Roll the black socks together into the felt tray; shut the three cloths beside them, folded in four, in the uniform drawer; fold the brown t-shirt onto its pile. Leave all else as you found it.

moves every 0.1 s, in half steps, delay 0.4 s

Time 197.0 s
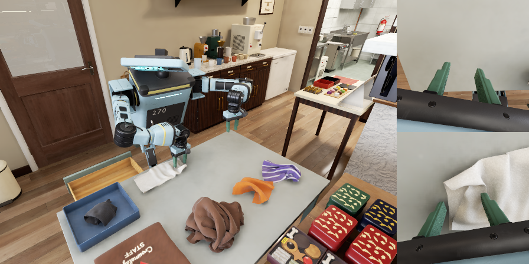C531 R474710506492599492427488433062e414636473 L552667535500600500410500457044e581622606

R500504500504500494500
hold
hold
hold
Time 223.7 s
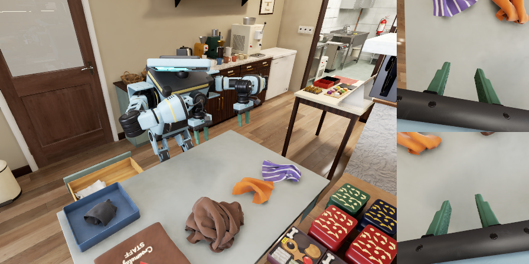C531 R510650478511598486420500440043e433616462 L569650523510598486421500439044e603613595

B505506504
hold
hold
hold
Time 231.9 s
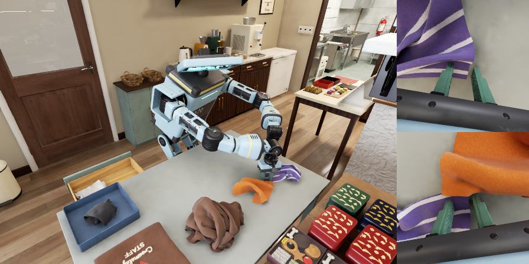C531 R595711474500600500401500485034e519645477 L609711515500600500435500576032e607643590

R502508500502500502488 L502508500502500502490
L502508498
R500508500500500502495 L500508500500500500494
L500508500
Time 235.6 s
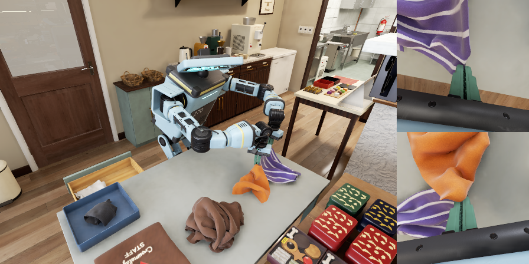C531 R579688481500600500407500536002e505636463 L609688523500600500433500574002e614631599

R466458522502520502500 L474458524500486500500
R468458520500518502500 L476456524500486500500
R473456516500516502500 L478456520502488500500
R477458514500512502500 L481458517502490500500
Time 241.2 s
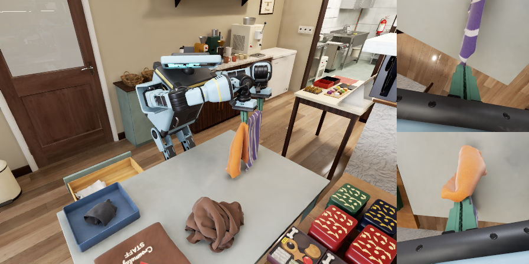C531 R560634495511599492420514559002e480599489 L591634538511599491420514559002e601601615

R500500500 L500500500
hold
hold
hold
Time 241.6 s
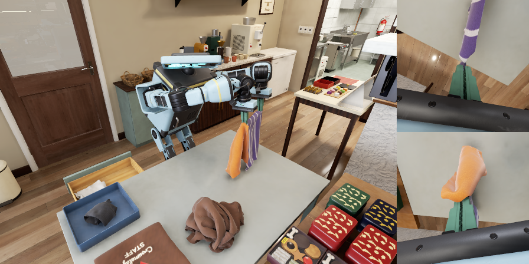C531 R560634495511599492420514559002e480599489 L591634538511599491420514559002e601601615

hold
hold
hold
hold
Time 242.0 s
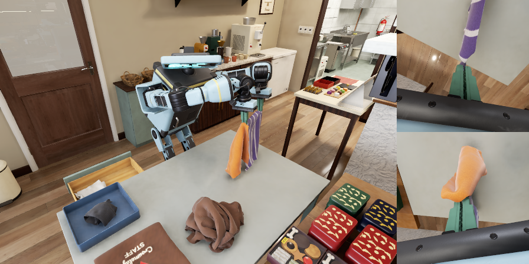C531 R560634495511599492420514559002e480599489 L591634538511599491420514559002e601601615

hold
hold
hold
hold
R504500494 L511500493500502500500
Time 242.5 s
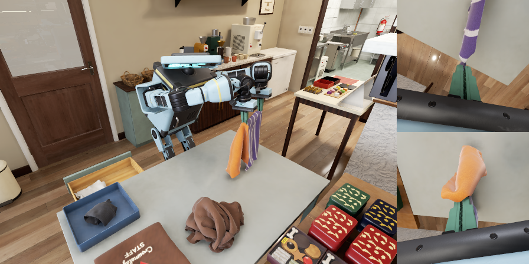C531 R560634495511599492420514559002e480599489 L591634538511599491420514559002e601601615

R511498489500502500500 L519500483500506500500
R515498483500504500500 L528500476500508500500
R518500479 L532498470500508500500
R518500479498504500500 L532498470500508498500
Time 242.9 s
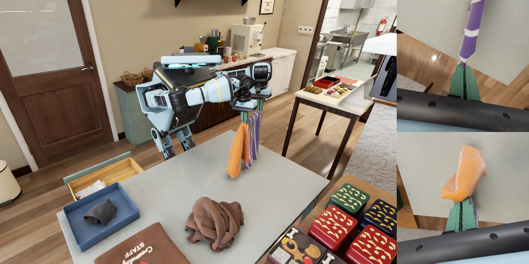C531 R560634495511599492420514559002e480599489 L591634537511599491420514559002e601601615

R515498481498504500500 L532498472500508498500
R513498485498504500500 L526500478500508500500
R509500489500504500500 L517502485500506500500
R500506498 L506506496
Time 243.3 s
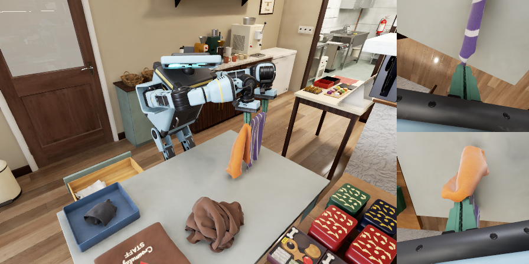C531 R564634491511599492422513561002e484599492 L598634531510599491424514564002e599602610

R492512505498498500500 L496512506
R485522513 L487522513
R479530518500498500500 L481530519
R474536520502496500500 L478536522e514512527
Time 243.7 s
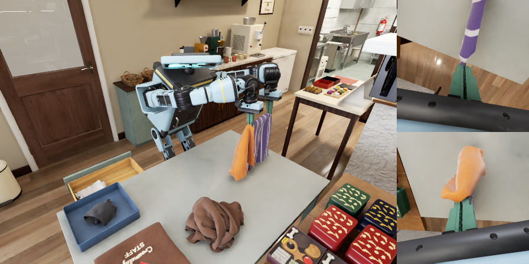C531 R566634489511599492423513563002e485600493 L601634528510599491427514567002e598602607

R472538522 L476540524
R470542526500496500500e474512478 L472542528
R468544528500494500500 L470544530
R464548531500492500500 L465548533
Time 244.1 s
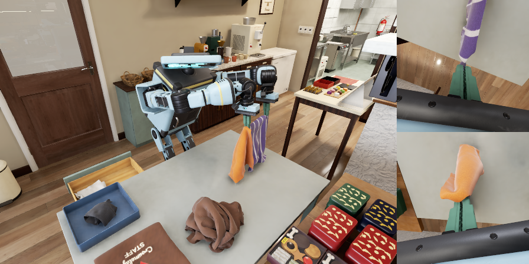C531 R562640493511599492422514561002e481603489 L597640532510599490427514567002e600605611

R457552535500492500500 L461554537500500500500
R455556537500492500500 L459556539
R453558541500490500500 L457558541
R453560541500488500500 L457560543500500498500
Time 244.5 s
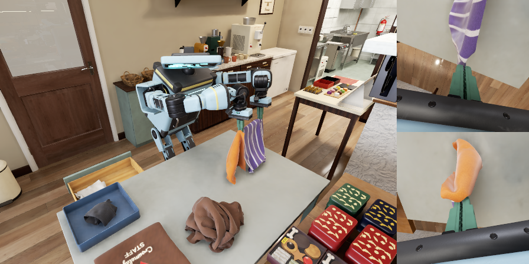C531 R555650499512599492419515557002e475606484 L591650538510599490427514567002e603609617

R453560539500490500500 L457558543e506520521
R455558539498490502500 L457556541e505518516
R457554537498490500500 L459554539e505522514
R459552535500490500500e483520491 L463554537500500500500e503524512
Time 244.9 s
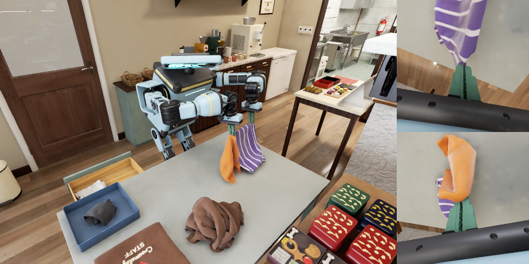C531 R546662508514599493415516551002e468613479 L581662547511599489427516566002e606615623

R461550533500490500500 L463552535
R462550531500490500500 L463548533
R462548531500490500500 L465548533500500500500
R462548531500490500500 L467546534
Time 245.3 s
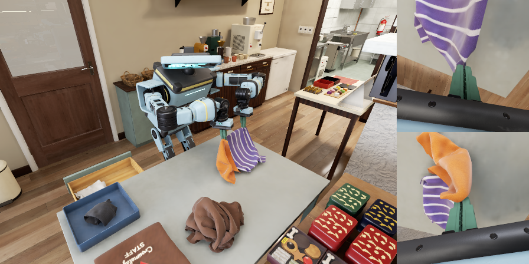C531 R538673515515599493412516545002e465617478 L573673554512599489427516566002e606619625

R464546531500488500500 L468546532500500498500
R464546529500490500500 L468546532
R466544528498492500500e498520500 L470544530
R468542526498492500500e500518502 L472542528500500500500
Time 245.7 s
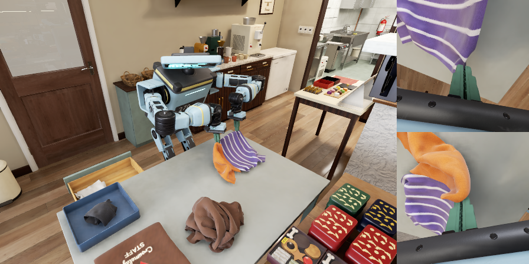C531 R530683522516599494409517539002e462622476 L565683561512599489427516566002e607624627

R470542526500492502500e500522502 L472542528
R470544524500492502500 L472544526
R470544524500492500500 L474546526
R470542522500494500500 L476542524
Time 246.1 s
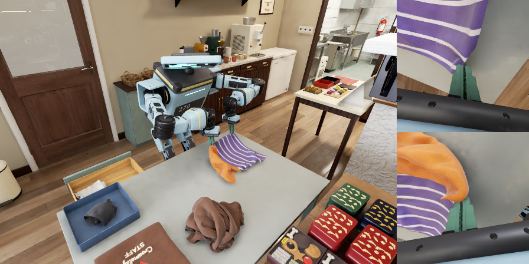C531 R522694529517598494407518532002e461629476 L558694568513598488427517566002e606632627

R472540520500496502500 L476540524
R479534518500496502500 L480536521
R483528513500496500500 L487528515e496514496
R489516507 L493516510
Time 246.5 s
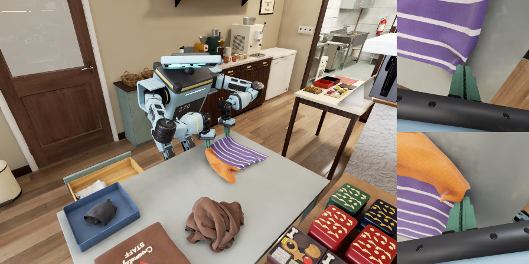C531 R517702534517598496405518527002e461633477 L552702573512599488427517566002e606637627

R494506502
hold
hold
R496500500498498502514
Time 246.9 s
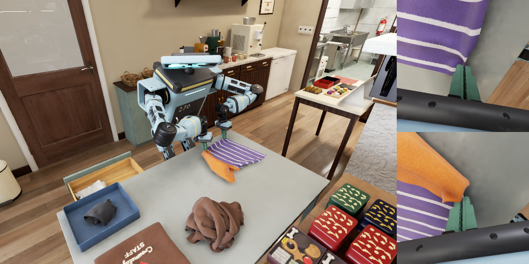C531 R513709538518598496405518525002e461639477 L548708576512598488427517566002e604642626

R496500498498498502512
R498498498500500502525
R498496498
R498494500500500500523
R498486502
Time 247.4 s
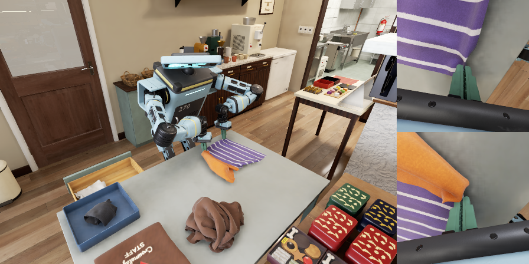C531 R513709538517598496405518524002e461639478 L548709576512599488427517566002e604642626

R496476504e504480498
R494464506
R492454505500500500503
R490450503
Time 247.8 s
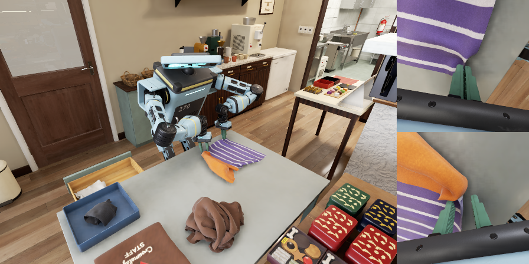C531 R513707537517598496405517525030e461638477 L549709577513599489427517566002e604642626

R492452499500498500505
R494454498500496502500
R496456494500494502504e494462496
R497456488500488504500
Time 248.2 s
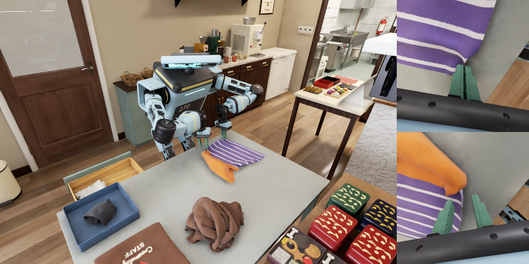C531 R511699538517598496405517525033e461634477 L549709577513599489427517566002e604642626

R499454484500482504504
R500454480500478506500
R498454478500474506504
R498454476500472506500
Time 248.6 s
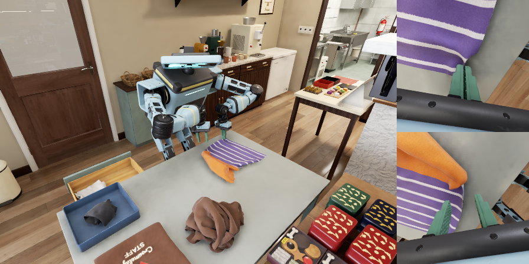C531 R510687537516599496403516519042e458625475 L549709577513599489427517566002e604642626

R500456474499470508504
R500456472499470508500
R500458472499468508504
R500462474499468508500e488474501
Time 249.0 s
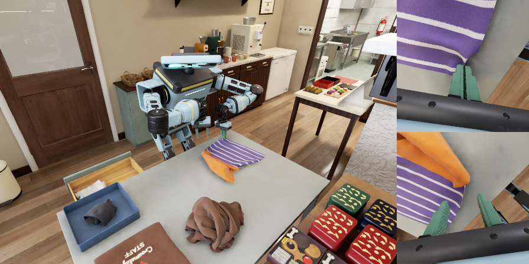C531 R509677532512599499401512500050e453618474 L549709577513599488427517566002e604642626

R500464476499470508504
R500468478500474506500
R500472480500478506504
R499476482498482504500
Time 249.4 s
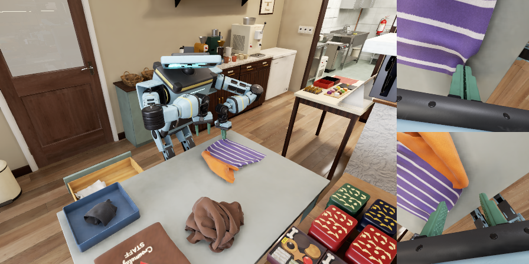C531 R509669527506600500402506479058e450614473 L549709577513599489427517566002e604642626

R501482488498486504500
R500490494500492502500
hold
hold
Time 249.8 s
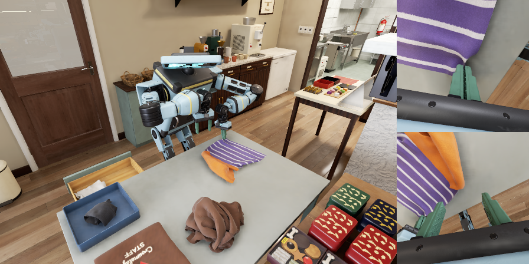C531 R509662522501600501408501461066e448610474 L549709577513599489427517566002e604642626

hold
R511506489500500500507
R522510476500496500513
R529514464500494500500
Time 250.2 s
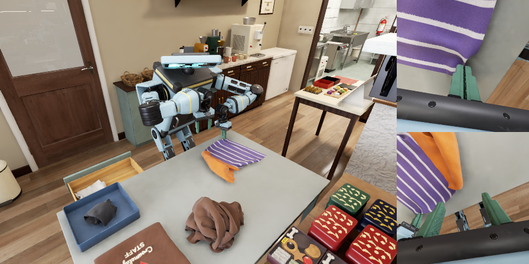C531 R509660521500600500410500456066e448609474 L549709577513599489427517566002e604642626

R535516459500494500519
R539518455500494500500
R544520449498492500512e514508501
R546522447498492500500e520506503
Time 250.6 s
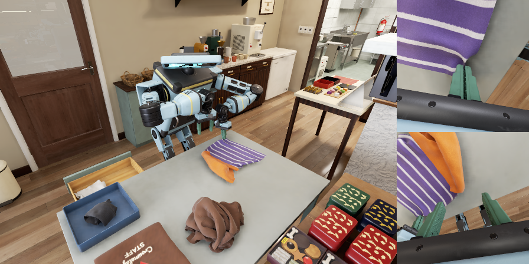C531 R513661516500600500411500454066e449611474 L549709577513599489427517566002e604642626

R546520447500492498506
R546520447500492498500
R544520449498492500506
R540518453498492500500
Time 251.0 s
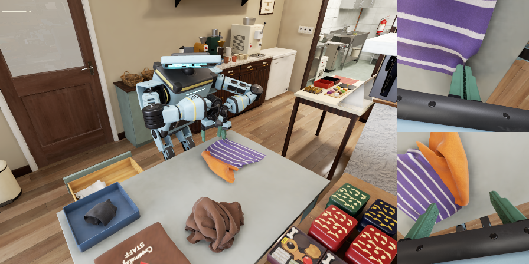C531 R522666505499600500414499449091e452613474 L549709577513599489427517566002e604642626

R535516459500494498507
R528514468500496498500
R522510476
R511504487498498500500
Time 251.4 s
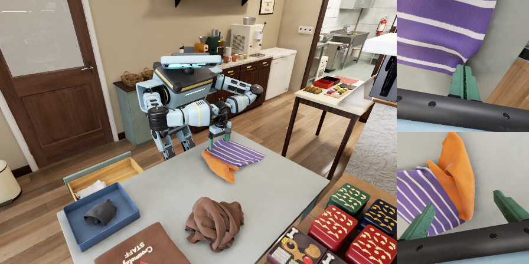C531 R532670494499600500417499444103e457617475 L549709577513599489427517566002e604642626

R504500496
hold
hold
R500504502500494500496
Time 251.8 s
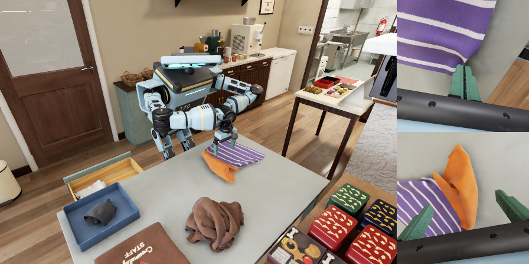C531 R537672489500600500419500442110e461618476 L549709577513599489427517566002e604642626

R502506504500488500492
R502508506500484500500e500500500
R502506506500480498495e502496500
R503508508500478500500
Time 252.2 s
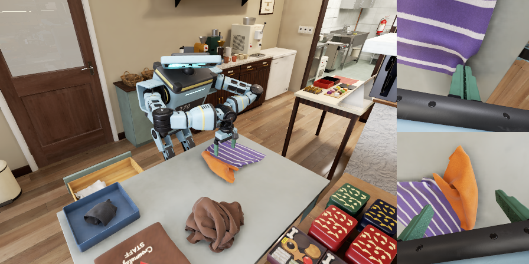C531 R537672489500600500419500441109e461618476 L548709577513599489427517566002e604642626

R503508508500476500496
R503510508500472500500
R503510508500470500496
R505510510500468500500
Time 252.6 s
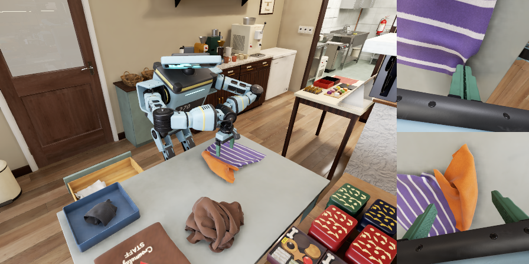C531 R537674490500600500429500429097e462618476 L548709577513599489427517566002e604642626

R505512510500468498495
R505512510500468498500
R503512510500466500496
R505512512500464500500
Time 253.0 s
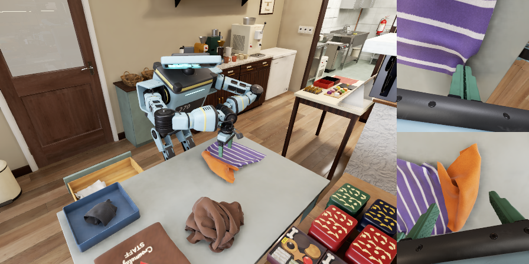C531 R538676492500600500444500417089e462620476 L549709577513599489427517566002e604642626

R505514510500464500496e506502502
R505516510500464500500e510500505
R505514510500464500496
R505516510500466500500
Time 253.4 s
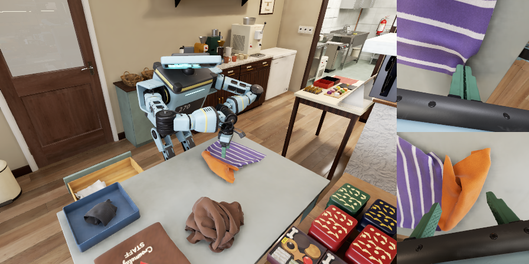C531 R539679495500600500471500404080e464622477 L549709577513599489427517566002e604642626

R503518510500466500495
R503516510500466500500
R503516510500468500496
R503518510500470500500
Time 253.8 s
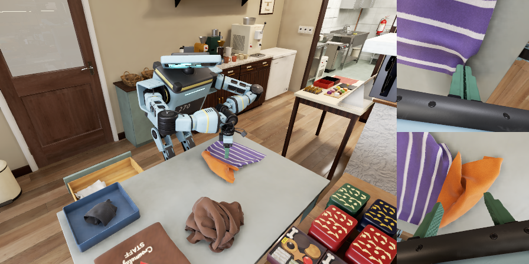C531 R540682497500600500498500400072e466623478 L548709577513599489427517566002e604642626

R503518510500472500496
R505518508500474498500
R506518506500476498496
R502520506500478500500
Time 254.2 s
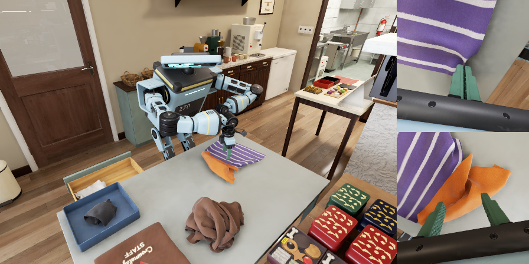C531 R541686499500600500520500402063e467625478 L548709577513599489427517566002e604642626

R502520506500480500495e506502502
R502520506500484500500
R502518504500488500496
R502520502500492500500
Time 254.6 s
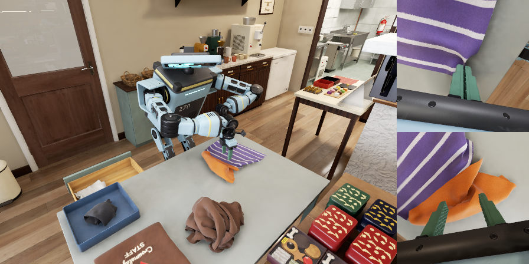C531 R542690501500600500539500408055e468627479 L549709577513599489427517566002e604642626

R502522500500496500500
R500526502500498500500
R500530502
R500536500
